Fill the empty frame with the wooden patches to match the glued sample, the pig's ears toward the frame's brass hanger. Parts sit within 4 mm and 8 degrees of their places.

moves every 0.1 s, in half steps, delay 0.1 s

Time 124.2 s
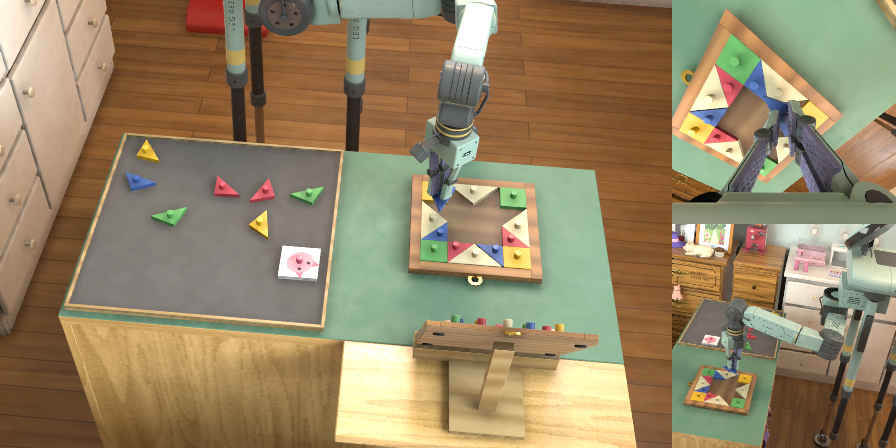C548 R562797539499600500446500584010e571753627

R623502502500534497500
R603506501500532497500
R579510501500528497500
R545514498499518498500
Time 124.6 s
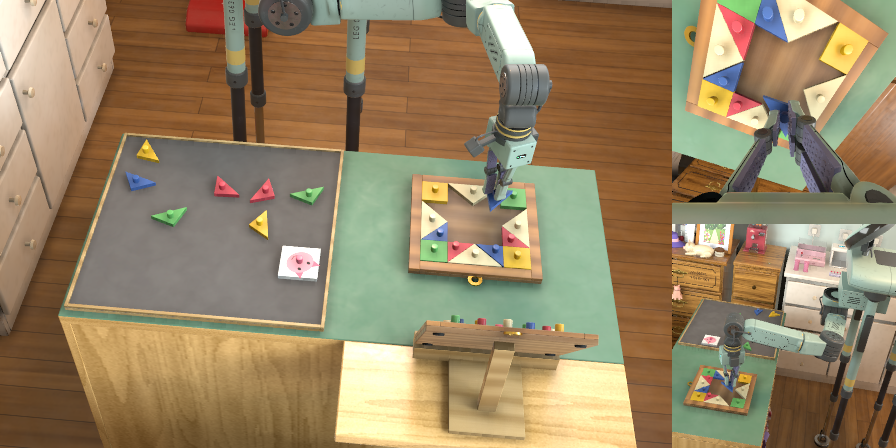C548 R586798540499600500468499595010e572755627

R520516498499510498500
R505518497
R500516497
R499510498
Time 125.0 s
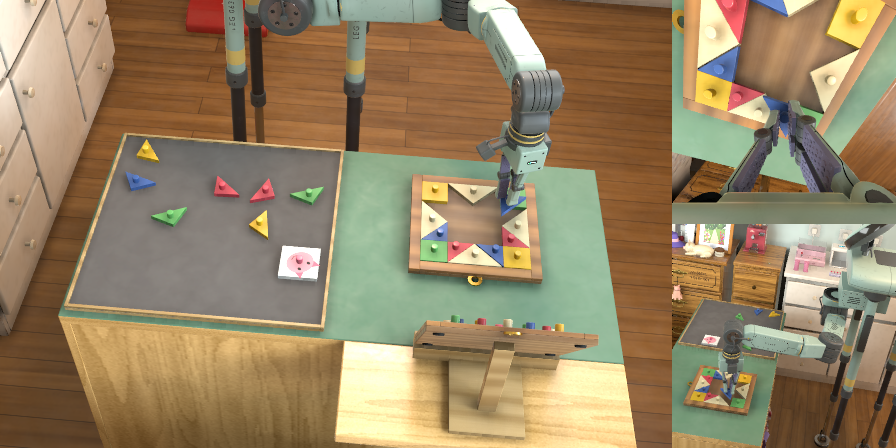C548 R590801539500600500474500597010e572756626

hold
hold
R500514500
R500526500500502500500
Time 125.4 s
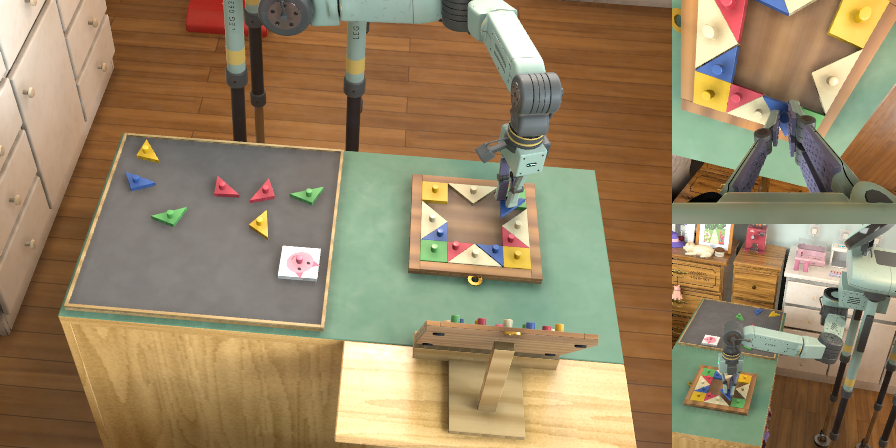C548 R590802539500600500474500597010e572757626

R500530500
R500524500
R503516500
R507510503
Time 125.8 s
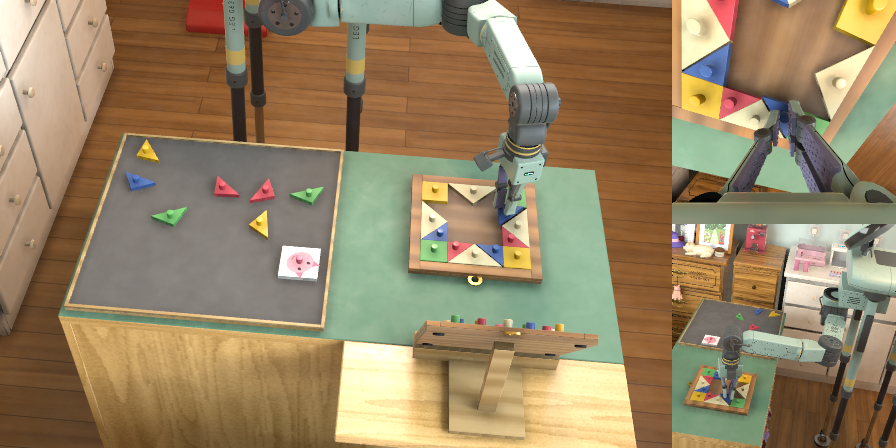C548 R590808539500600500475500597010e572759627

R508504504
R508502504
hold
hold
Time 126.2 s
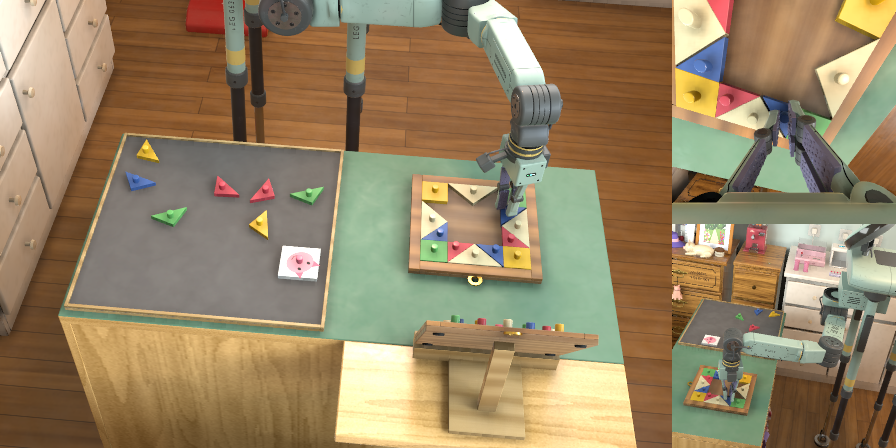C548 R592809540500600500475500597010e573760627

R501500502
hold
R501500502500500500510
R501500502500500500509
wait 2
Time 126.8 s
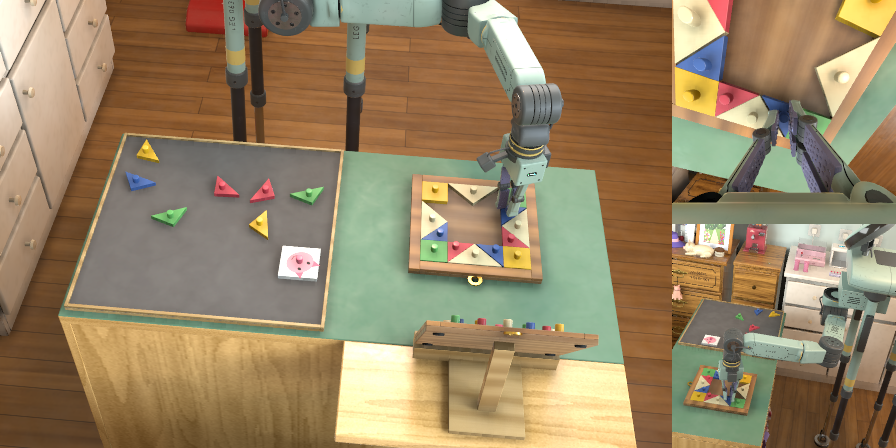C548 R592809540500600500475500597015e573760628

hold
hold
hold
hold
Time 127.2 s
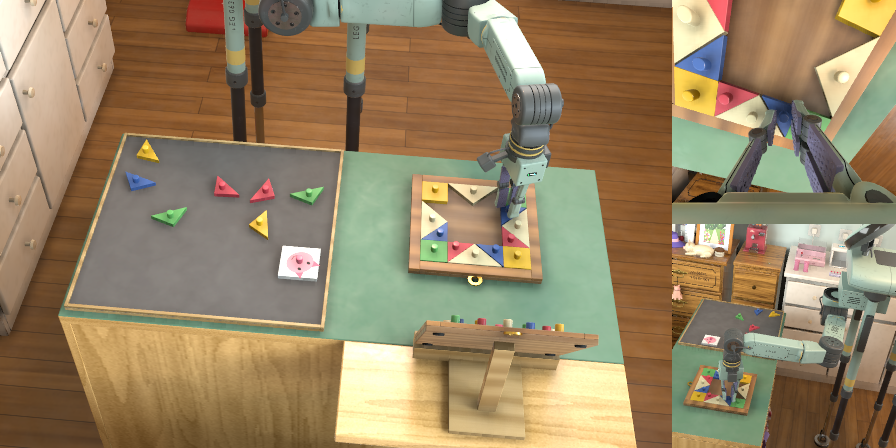C548 R592809540500600500475500597019e573760628

hold
R500478500
R496456501500500500505
R474454501
R445470505
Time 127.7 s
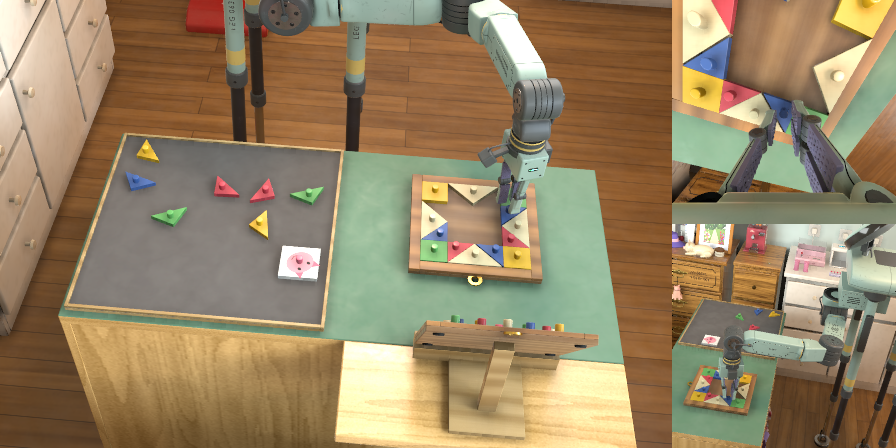C548 R592805540500600500475500597020e572758627

R412486507
R386490511e499478520
R372496512500502500500e497468517
R368498514e496472508
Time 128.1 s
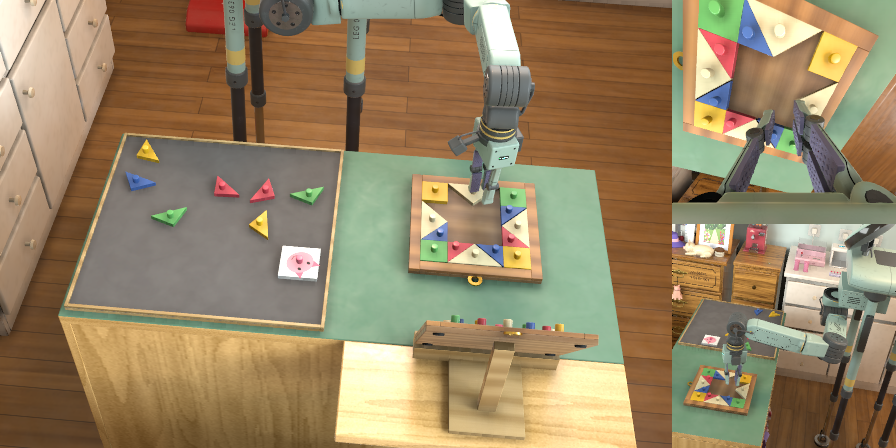C548 R575800542500600499475501597024e572755631

R372500512
R369500511
R367500512
R367500512501502502500
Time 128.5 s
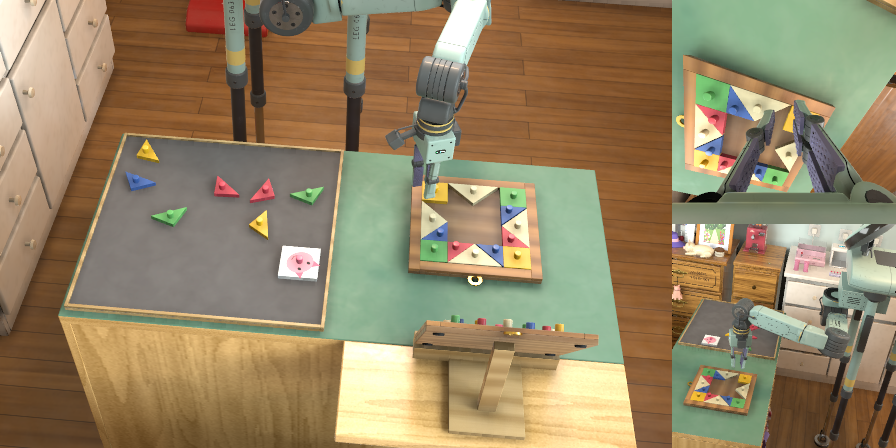C548 R548800544501600499476501597024e571750631

R370500513
R370500513
R369500511
R370500510501502502500
